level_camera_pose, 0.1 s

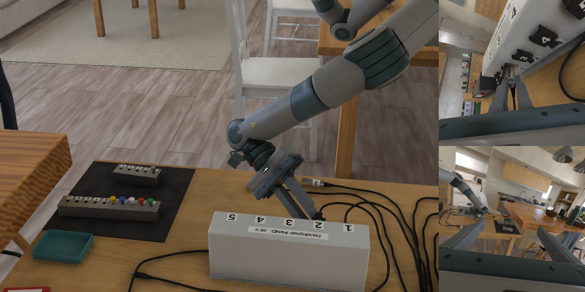R 140 384 1724, -49 7 -87, -87 -14 48, 128. L 173 695 865, 51 43 -75, -57 82 8, 17. Camera 761, -2 50 86, 100 3 0
R535596681451507413413486548128 L543674466551543425443582508017

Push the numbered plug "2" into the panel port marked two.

L543674466550543425443582508000
